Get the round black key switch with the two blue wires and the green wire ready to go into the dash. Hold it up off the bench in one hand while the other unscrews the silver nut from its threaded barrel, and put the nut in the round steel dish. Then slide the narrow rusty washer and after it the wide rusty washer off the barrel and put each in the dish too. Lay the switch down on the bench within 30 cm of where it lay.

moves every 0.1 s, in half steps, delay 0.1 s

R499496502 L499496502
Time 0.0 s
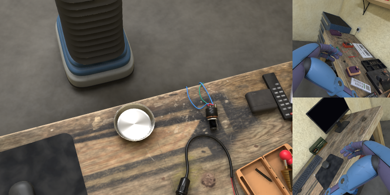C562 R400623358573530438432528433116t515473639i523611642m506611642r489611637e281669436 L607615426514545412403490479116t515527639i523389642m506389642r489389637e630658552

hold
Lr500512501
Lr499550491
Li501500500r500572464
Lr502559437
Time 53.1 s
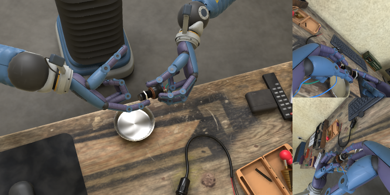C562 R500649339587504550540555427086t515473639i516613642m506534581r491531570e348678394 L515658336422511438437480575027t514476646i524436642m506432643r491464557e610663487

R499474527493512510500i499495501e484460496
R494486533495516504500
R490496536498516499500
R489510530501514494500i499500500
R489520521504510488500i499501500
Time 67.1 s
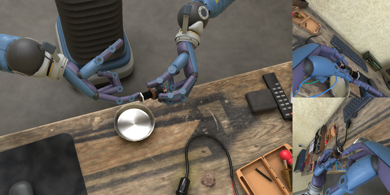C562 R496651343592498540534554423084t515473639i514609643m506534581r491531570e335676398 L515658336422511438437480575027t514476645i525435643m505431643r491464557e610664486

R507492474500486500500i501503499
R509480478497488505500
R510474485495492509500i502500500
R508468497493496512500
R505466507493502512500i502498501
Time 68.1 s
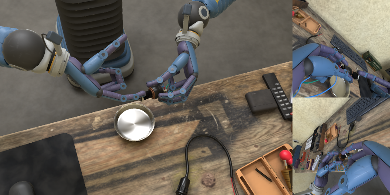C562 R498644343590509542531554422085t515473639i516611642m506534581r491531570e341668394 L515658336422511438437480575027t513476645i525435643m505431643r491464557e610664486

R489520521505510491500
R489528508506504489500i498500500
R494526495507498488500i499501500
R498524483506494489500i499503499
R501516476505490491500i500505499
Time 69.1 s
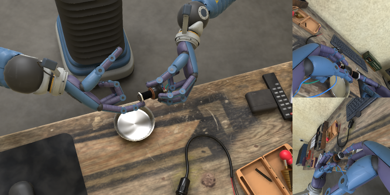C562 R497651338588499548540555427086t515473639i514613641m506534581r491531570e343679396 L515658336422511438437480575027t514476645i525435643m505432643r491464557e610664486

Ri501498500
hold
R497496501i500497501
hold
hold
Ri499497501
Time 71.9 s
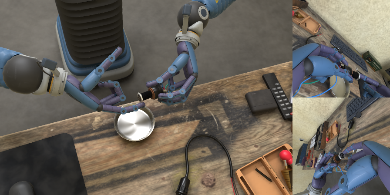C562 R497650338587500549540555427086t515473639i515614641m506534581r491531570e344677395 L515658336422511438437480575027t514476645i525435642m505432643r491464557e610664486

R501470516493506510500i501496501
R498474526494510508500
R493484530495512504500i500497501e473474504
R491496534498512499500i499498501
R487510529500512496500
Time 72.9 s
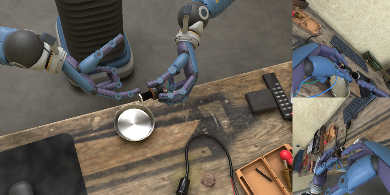C562 R496649345593501538531554422083t515473639i515607643m506534581r491531570e334672397 L515658336422511438437480575027t514476645i525435643m505431643r491464557e610664486

R505504473503488495500i500504499 Lt502468496m501521491
R507496474501486498500i501504499
R508482477498488504500
R508476484496490507500
R506480492i501499500
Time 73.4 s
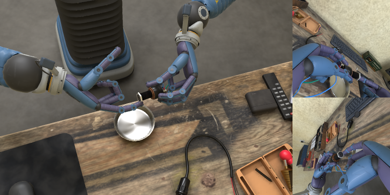C562 R496651339589497546540555427086t515473639i514613641m506534581r491531570e342678396 L515658336422511438437480575028t514476645i525435642m507431643r491464557e610664486

R503492499499498502500i501498501
Ri501498501
Ri501498501
Ri501498501
Ri500497501 Lt504468497i496515495
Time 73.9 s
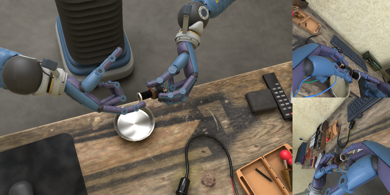C562 R497649337587501549541555427086t515473639i515613642m506534581r491531570e344676395 L515658336422511438437480575028t513476645i525436642m507431643r491464557e610664486

hold
hold
R500496504
Ri500497500
hold
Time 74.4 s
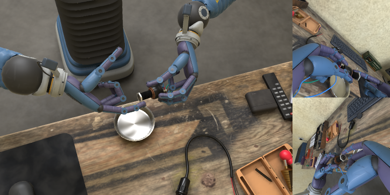C562 R497649337587501549541555427085t515473639i515612642m506534581r491531570e344676395 L515658336422511438437480575028t514476645i524435643m507431643r491464557e610664487

R499496502
Ri500497501
Lt505468496
Ri499497501
hold
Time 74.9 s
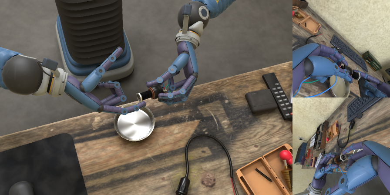C562 R497649337587501549541555427085t515473639i516611642m506534581r491531570e344676395 L515658336422511438437480575028t514476645i524435643m507431643r491464557e610664486

Ri499497501
hold
hold
Ri500497501
hold
R502488505497502505500
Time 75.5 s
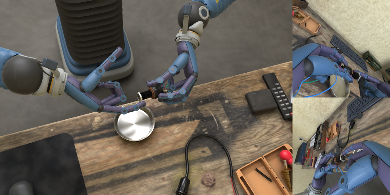C562 R497649337587501549541555427085t515473639i515611642m506534581r491531570e344676395 L515658336422511438437480575028t515476645i524435643m507431643r491464557e610664486

R504478509495504509500
R504470514493506510500
R502474517494506508500
R500480522495508506500i500497500
R496486525497510505500
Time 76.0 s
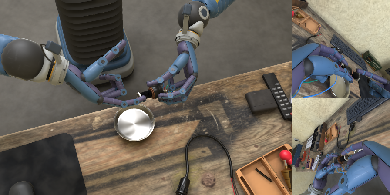C562 R498645339589508545534554423084t515473639i515610643m506534581r491531570e343669394 L515658336422511438437480575028t515476645i524435643m507431643r491464557e610664486

R493492526499510502500e477484506 Lt502468497
R492500528499510497500
R491510525500510496500i499501500
R491516518501508494500i499502500
R490518511505504491500i499503499
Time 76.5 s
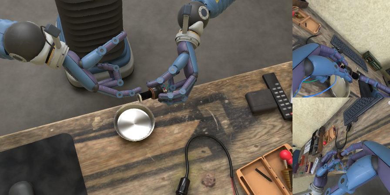C562 R497646345593508536526553419083t515473639i515608643m506534581r491531570e336665396 L515658336422511438437480575028t514476645i524435643m507431643r491464557e610664486

R492522503506502489500i499503499
R494520495505498491500i499504499
R498518487505494491500
R500512482504492493500i501505499
R502508479503490495500
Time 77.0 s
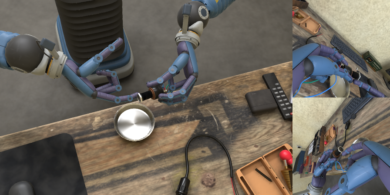C562 R496651344593499537532554422084t515473639i513610642m506534581r491531570e334673398 L515658336422511438437480575028t514476645i524435643m507431643r491464557e610664486

R503496477501490498500
R507490479499490502500
R507482483498490504500i501500500
R508478489496492507500i501499500
R505476494495496509500i501498501 Lt504468497i498516494m499523490
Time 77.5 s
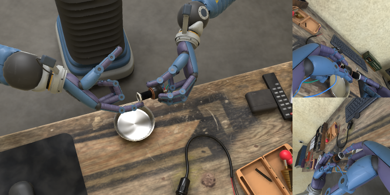C562 R497650338589500546538555426086t515473639i515614641m506534581r491531570e341676396 L515658336422511438437480575028t514476645i524435643m507431643r491464557e610664486

R504472500495498509500i501497501
R503472508495502509500i501496501
R502476517494506508500e496466495
R500478522495508506500i500496501
R496484525497510505500
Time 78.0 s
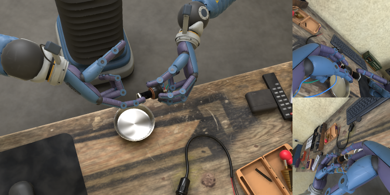C562 R498645339589509544533554423085t515473639i516611642m506534581r491531570e342668394 L515658336422511438437480575027t515476645i525435643m506431643r491464557e610664487

R493494526499510502500i499498501
R493502526498510499500
R491508522500510496500i498500500
R490512519502508492500i498501499
R493512514
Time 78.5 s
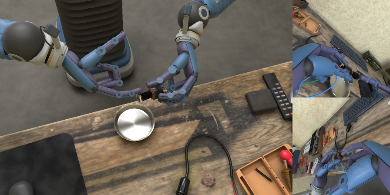C562 R497645344593509537526553420083t515473639i516608643m506534581r491531570e335665396 L515658336422511438437480575027t515476645i525435643m506431643r491464557e610664486

Ri499502499
Ri500503499
hold
R499498502
R497506501502500496500i500503500
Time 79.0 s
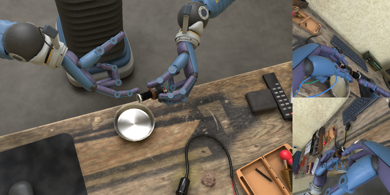C562 R496647346593507535526553420084t515473639i515609642m506534581r491531570e333666397 L515658336422511438437480575027t515476645i525435643m506431643r491464557e610664486

R496516500504500493500
R497520494505498491500i500504499
R498518487504496488500
R500512482502494492500
R502506479503490495500i501501500
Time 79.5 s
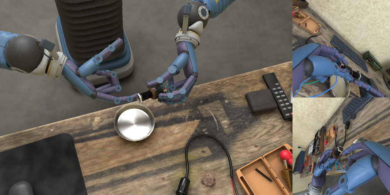C562 R495651344593499537532554422085t515473639i514612642m506534581r491531570e333672398 L515658336422511438437480575027t515476645i525435643m506431643r491464557e610664486

R505494478501488498500 Lt502468496
R507492479501490503500
R505484482498492504500i501499500e532492485
R507478488496492507500
R507474495495494509500i501498501
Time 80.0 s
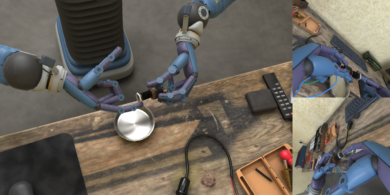C562 R497651338589500546538555426086t515473639i515613642m506534581r491531570e340675396 L515658336422511438437480575028t515476645i525435642m506431643r491464557e610664486

R506470501495498509500i501498501
R503474508495502509500i501497501
R501474516494506508500
R498480521495508506500i500497501
R496484525497510505500
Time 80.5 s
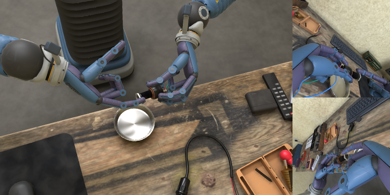C562 R498645339589509545533554423085t515473639i516612642m506534581r491531570e342667394 L515658336422511438437480575028t514476645i525435642m506431643r491464557e610664486

R495494527499510502500i499498500
R492498528498510499500
R492502519499508497500
R497500510i499501500
Ri499502500
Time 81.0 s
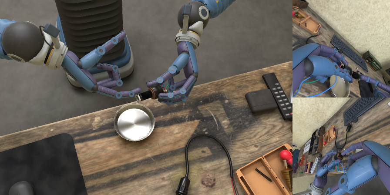C562 R497645344592510537527553420084t515473639i515609642m506534581r491531570e335664396 L515658336422511438437480575028t514476645i525435642m506431643r491464557e610664486

hold
Rt500501500
R487490500t500504501i500497499
R469484495t500507502i500494499
R470488489508502506500t500509503i500491500
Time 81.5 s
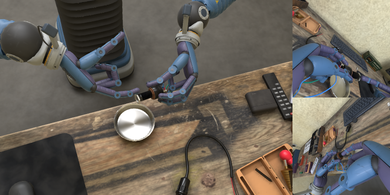C562 R495644344592510537527553420081t515475639i515607642m506534581r491531570e335664396 L515658336422511438437480575028t514476645i525435642m506431643r491464557e610664486

R484498487519502515500t500510502i500490500
R498502487526502520500t500509503i500490500
R505506487527504521500t500510500i500490500
R507504488526504520500t500511500i500490500
R507504490525504522500t499511498i500489500e537466486
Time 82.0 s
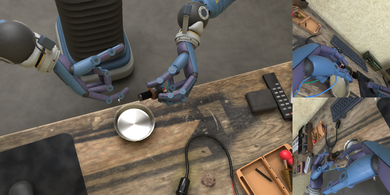C562 R492645340592515537517569430059t515490644i515593642m506534581r491531570e336658395 L515658336422511438437480575028t514476645i525435642m506431643r491464557e610664486

R507504490526504523500t499506499i500489500
R506502489527504521500t500505498i500489500
R506508489527504521500t501505499i500490500
R505504487526504520500t500506501i500490500 L499496502500498500500
R507504488526504520500t500508501i500495500
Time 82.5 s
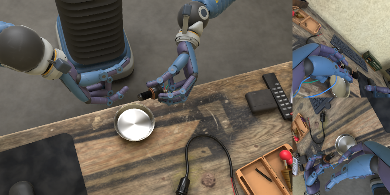C562 R494648336589524539498588452038t515501643i515573642m506534581r491531570e345650391 L515658336422511438437480575028t514476645i525435642m506431643r491464557e610664486

R506504489527504521500t500510501i500496500
R506506489527502521500t500511501
R507506488525502522500t500502500i501494499m500499499r500500499 L499496502499498502500
R507506488525504522500t499500500i500499500m500499500r500501500 L499496502e494524495
R506504489527504521500t499502500i500501500r500500501 L498496504e492530494
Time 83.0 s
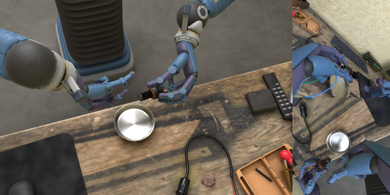C562 R496651333585531543479594475025t516510644i515566642m506535580r491531570e358644388 L515658336423510437436480574028t514476645i525435642m506431643r491464557e610665486

R507506488527504521500t499502500i500501500r500500501 L498496504
R507504488526504520500t499504500i500497499m501499497r500500497 L498494504498498499500
R506506489526504520500t499502500i500501500m501499500r500500499
R506506489527504521500t499500500i500501501r500500501 L496496503499498502500
R507506488526504520500t499504501i500498500m500499499r500500501 L497494501
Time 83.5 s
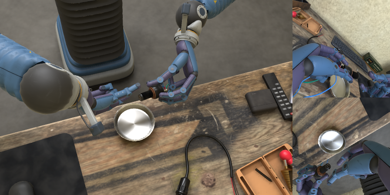C562 R497654329580535548460592500025t516511644i515566642m507535580r491531569e374639387 L515658336424510436435480573028t514476645i525435642m506431643r491464557e609669486

R507506488524504519500t499503500i500501500m500499500r500500501
R503504490520502517500t499502500i500500499
R501502494518502514500t499503500i500498499m500499498r500500498
R500502496515502510500m500499496r500500496
R501500498510502507500i500498500m500500496 L496496503500498500500
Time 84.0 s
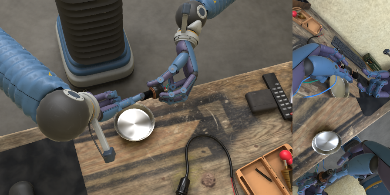C562 R499656326576537553446582520022t516513645i515565641m506536579r491532569e391636387 L515657336424509435435480573028t514476645i525435642m506431643r491464557e609669486

R500498500504500505500t499501500i500504501m500499502r500500502
R497496501502500501500m500499502
hold
R496498503
hold
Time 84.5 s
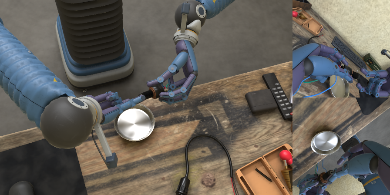C562 R499656326575537554444580523023t516514645i515568642m506535579r491532570e396636388 L515657336425509435434479573028t514476645i525435642m506431643r491464557e609670486

R483496507
R461496514 Li497515495m499523489
R437498526498500499500e424510494
R424500541496500498500
R426500563491498495500
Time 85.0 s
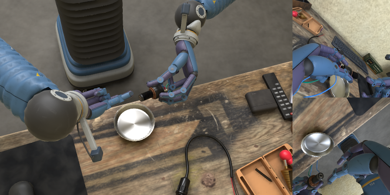C562 R490656330576537554444580522023t516514645i515568642m506535579r491532570e385637387 L515657336425509435434479573027t514476645i525435642m505432643r491464557e609670486

R439506581486496493500
R451508589482496491500
R453508593482496491500
R455508594482496491500e399518524 L499496502
R455506594483496489500e404514529
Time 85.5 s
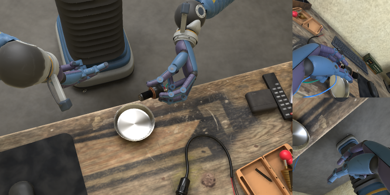C562 R476659351577540550450586509023t516514645i515568642m506535579r491532570e350643390 L515657336425509435434479573027t514476645i525435642m505432643r491464557e609670486

R455506594482496491500
R455506594481496490500
R457510590482496491500
R460508585484496492500
R465504576486496493500
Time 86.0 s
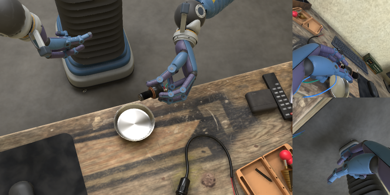C562 R465662373579541545457590494023t516514645i515568642m506535579r491532570e324646400 L515657336425509435434479573027t514476645i525435642m505432643r491464557e609670486

R470504566488496493500e448504529
R477504549491496495500
R483500536493498496500
R491500522
hold
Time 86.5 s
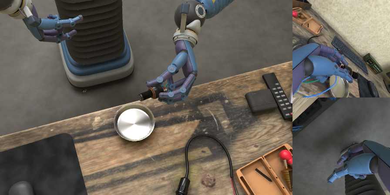C562 R458663388581541542463591483023t516514645i515568642m506535579r491532570e310647407 L515657336425509435434479573027t514476645i525435642m505432643r491464557e609670486

hold
hold
hold
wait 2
R503496504
hold
